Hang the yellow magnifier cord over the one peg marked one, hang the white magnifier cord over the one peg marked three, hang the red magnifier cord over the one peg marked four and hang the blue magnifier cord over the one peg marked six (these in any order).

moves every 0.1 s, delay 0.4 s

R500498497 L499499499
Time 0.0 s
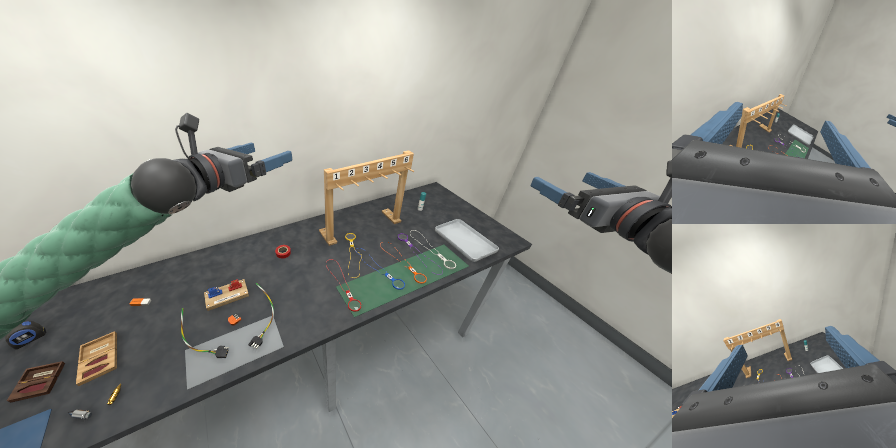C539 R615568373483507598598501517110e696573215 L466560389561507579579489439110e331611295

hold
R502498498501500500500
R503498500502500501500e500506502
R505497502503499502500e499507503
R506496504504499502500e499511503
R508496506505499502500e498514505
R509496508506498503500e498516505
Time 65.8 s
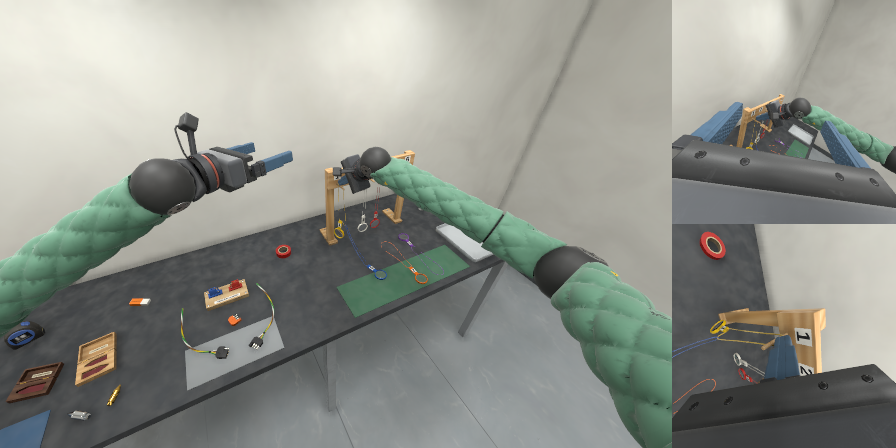C539 R505623461458565563464424554000e617604337 L466561387561507579579489439110e331611293

hold
hold
hold
hold
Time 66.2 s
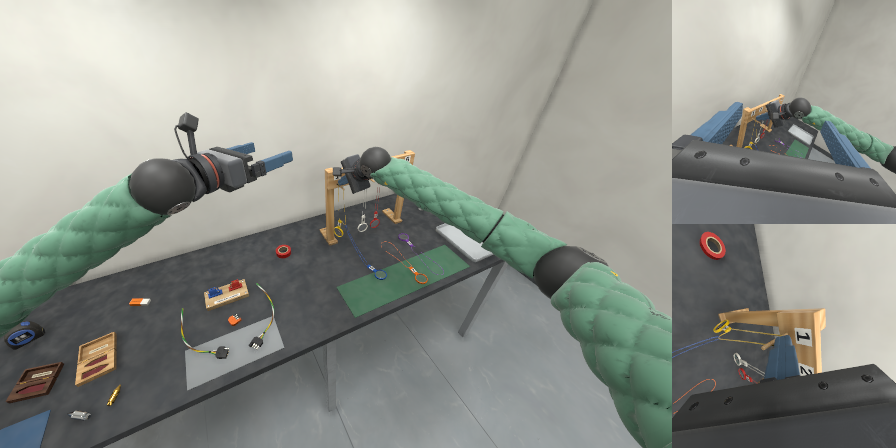C539 R505623461458565563464424554000e617604337 L466561387561507579579489439110e331611293

hold
hold
hold
hold
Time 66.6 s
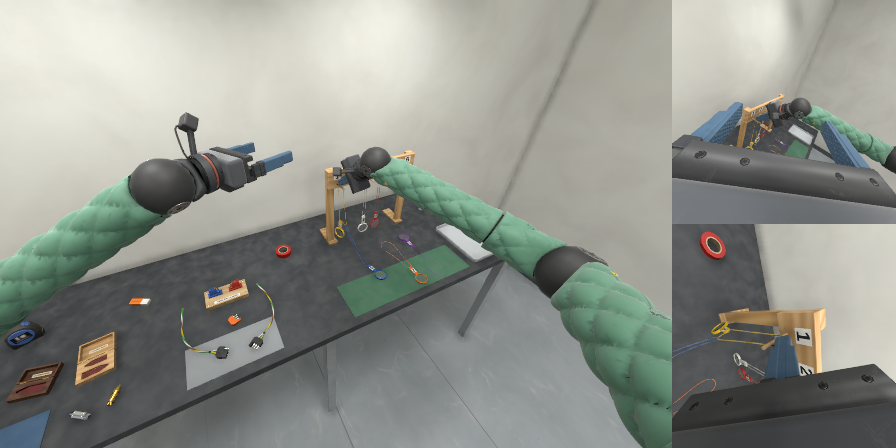C539 R505623461458565563464424554000e617604337 L466561387561507579579489439110e331611293

hold
hold
hold
hold
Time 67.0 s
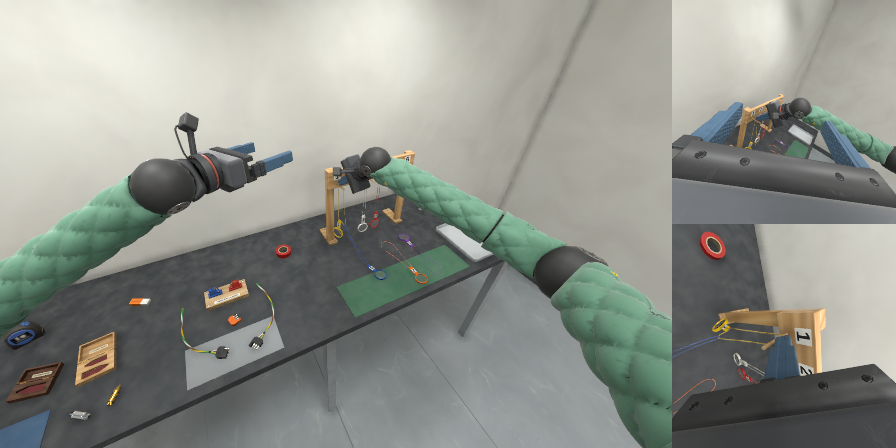C539 R505623461458565563464424554000e617604337 L466561387561507579579489439110e331611293

hold
hold
hold
hold
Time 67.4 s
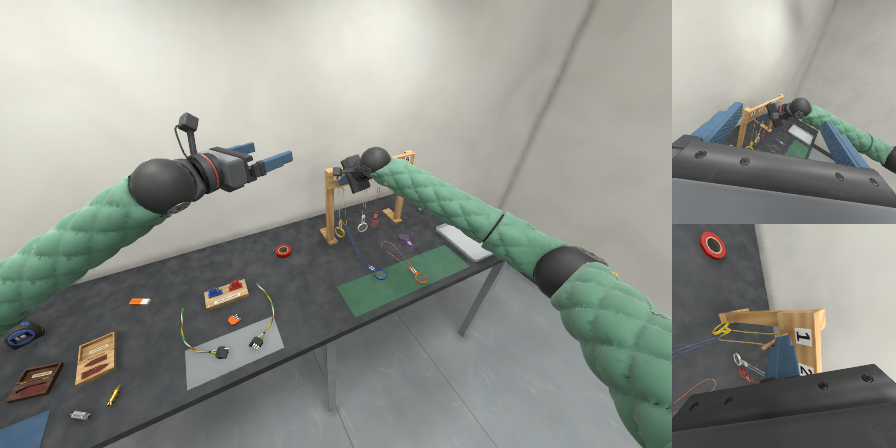C539 R505623461458565563464424554000e617604337 L466561387561507579579489439110e331611293

hold
hold
hold
hold
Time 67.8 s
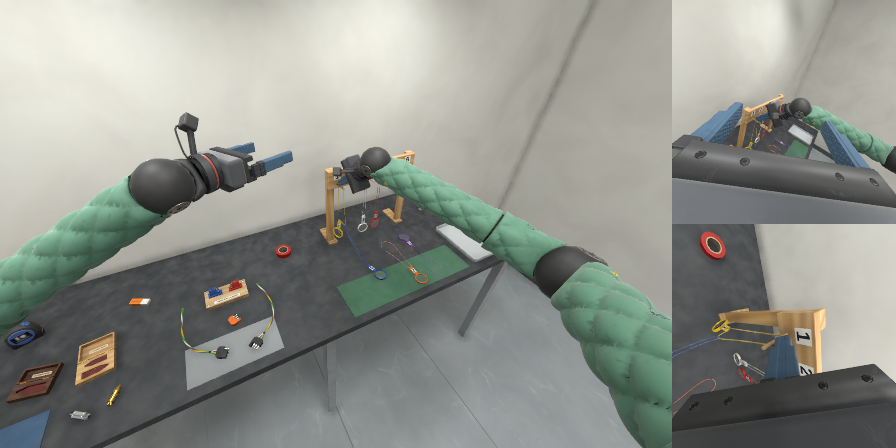C539 R505623461458565563464424554000e617604337 L466561387561507579579489439110e331611293

hold
hold
hold
hold
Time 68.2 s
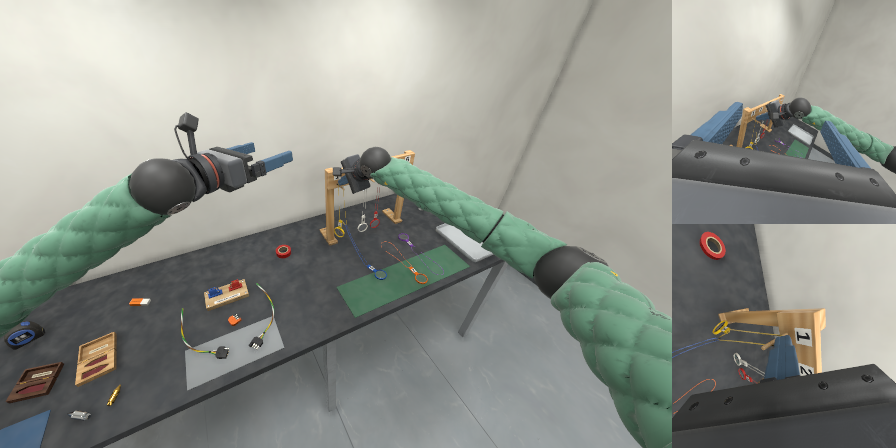C539 R505623461458565563464424554000e617604337 L466561387561507579579489439110e331611293

hold
hold
hold
hold
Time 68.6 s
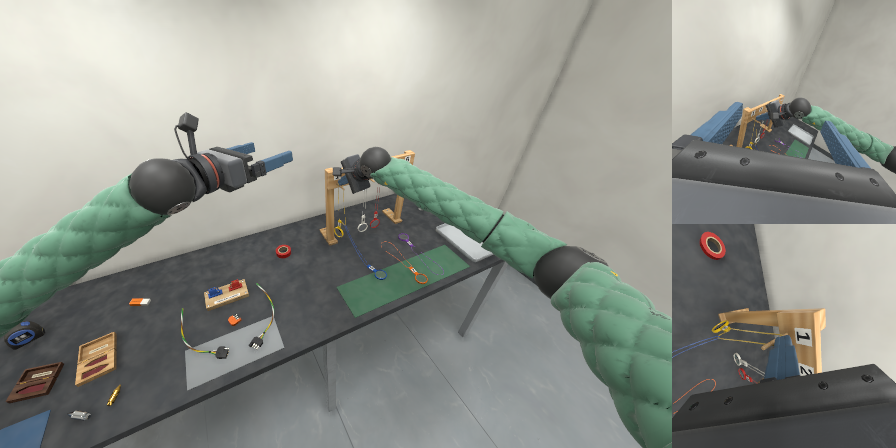C539 R505623461458565563464424554000e617604337 L466561387561507579579489439110e331611293

hold
hold
hold
hold
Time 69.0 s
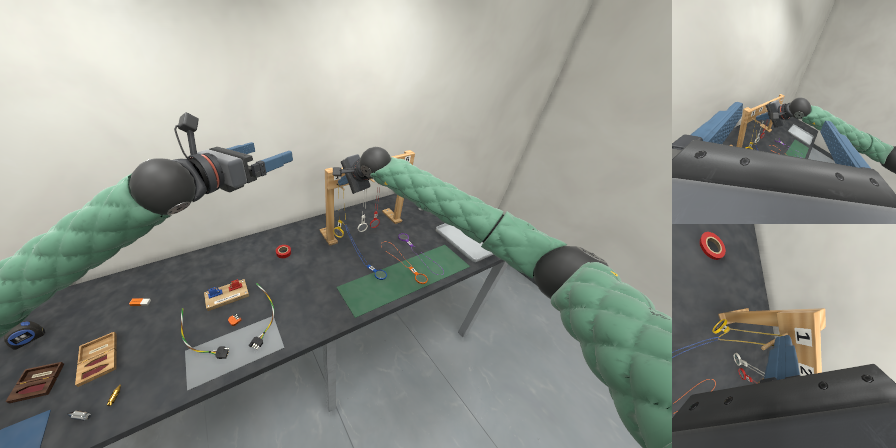C539 R505623461458565563464424554000e617604337 L466561387561507579579489439110e331611293

hold
hold
hold
hold
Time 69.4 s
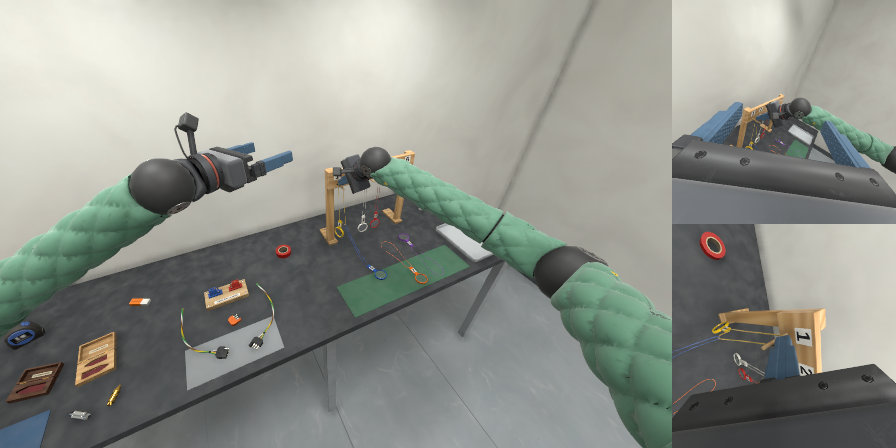C539 R505623461458565563464424554000e617604337 L466561387561507579579489439110e331611293

hold
hold
hold
hold
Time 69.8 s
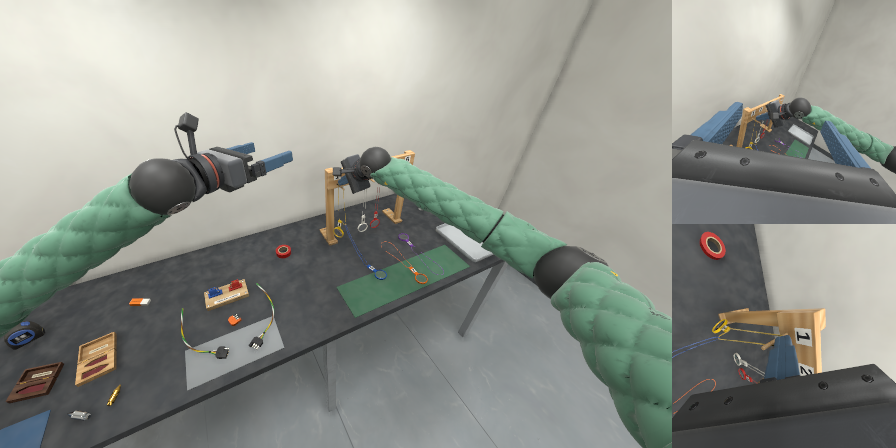C539 R505623461458565563464424554000e617604337 L466561387561507579579489439110e331611293

hold
hold
hold
hold
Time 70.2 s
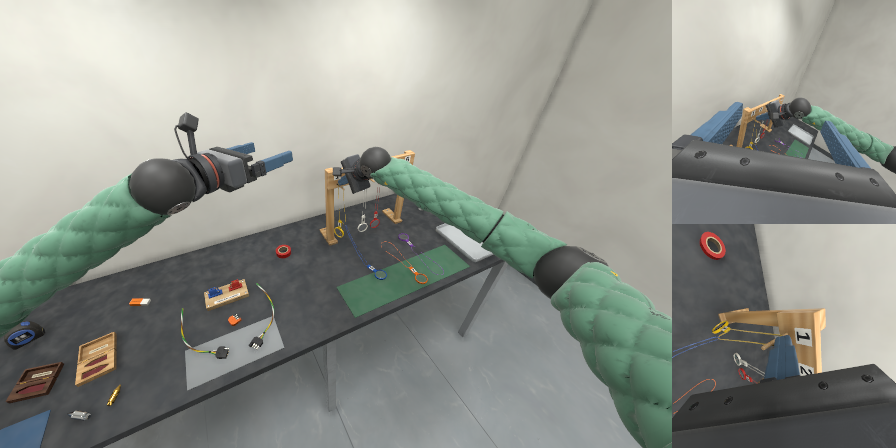C539 R505623461458565563464424554000e617604337 L466561387561507579579489439110e331611293

hold
hold
hold
R501498498500500500512
